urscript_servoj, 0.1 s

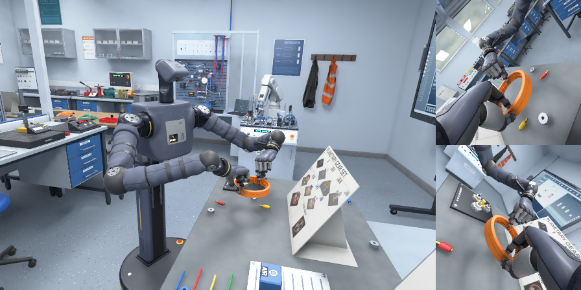R joints 62 40 -59 98 98 -54 -47, 551 -48 113, 22 30 -93, 3 95 31, 0, tips 15 35 124, 17 54 125, 6 45 63, -10 43 56, -22 42 51. L joints 51 37 -38 93 96 -72 -57, 555 100 113, 19 -31 -93, 4 95 -31, 0, tips 15 -37 124, 16 -56 126, 6 -45 63, -10 -43 56, -22 -42 51. Torso joints 659. Base. Camera 1060 -831 562, -60 75 -28, 77 64 3
servoj([1.0887, 0.7003, -1.0352, 1.7033, 1.7182, -0.9459, -0.8214]) # right
rq_move(255) # right
set_thumb([0.015, 0.035, 0.124]) # right
set_index([0.017, 0.054, 0.125]) # right
set_middle([0.006, 0.045, 0.063]) # right
set_ring([-0.010, 0.043, 0.056]) # right
set_little([-0.022, 0.042, 0.051]) # right
servoj([0.8856, 0.6398, -0.6654, 1.6292, 1.6809, -1.2577, -0.9916]) # left
rq_move(255) # left
set_thumb([0.015, -0.037, 0.124]) # left
set_index([0.016, -0.056, 0.126]) # left
set_middle([0.006, -0.045, 0.063]) # left
set_ring([-0.010, -0.043, 0.056]) # left
set_little([-0.022, -0.042, 0.051]) # left
set_torso([0.659])
set_base([0.000, 0.000, 0.0000])

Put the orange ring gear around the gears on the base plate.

servoj([1.0894, 0.7015, -1.0360, 1.7070, 1.7155, -0.9452, -0.8178]) # right
rq_move(254) # right
set_thumb([0.016, 0.044, 0.121]) # right
set_index([0.018, 0.043, 0.121]) # right
set_little([-0.021, 0.041, 0.052]) # right
servoj([0.8852, 0.6412, -0.6640, 1.6313, 1.6822, -1.2578, -0.9913]) # left
rq_move(254) # left
set_thumb([0.016, -0.047, 0.121]) # left
set_index([0.018, -0.043, 0.121]) # left
set_ring([-0.011, -0.043, 0.056]) # left
set_little([-0.021, -0.041, 0.051]) # left
set_base([0.000, 0.000, 0.1111])
